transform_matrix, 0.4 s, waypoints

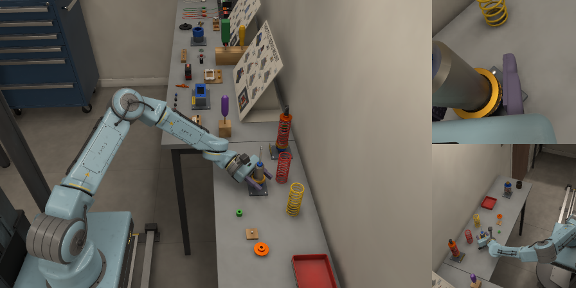R 609 240 48, 72 -60 -34, -64 -77 0, 55. Camera 461 -516 918, 1 74 -67, 100 -2 -1
matrix: 0.261 -0.641 0.721 0.609 -0.220 -0.767 -0.602 0.240 0.940 -0.002 -0.341 0.048; gripper: 0.055

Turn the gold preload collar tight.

matrix: 0.261 -0.642 0.721 0.583 -0.221 -0.767 -0.603 0.255 0.940 -0.002 -0.342 0.048
